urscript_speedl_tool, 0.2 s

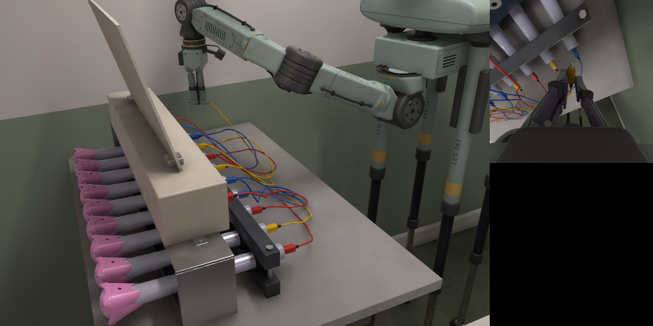R -150 417 1273, 1 100 0, 12 0 99, 12. Base. Camera 600, -2 45 89, 100 4 0

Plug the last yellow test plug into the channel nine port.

speedl(in_tool([0.076, -0.093, -0.033, 0.01, 0.03, -0.71]), a=5)
rq_move(255)
set_base([0.000, 0.000, 0.00])
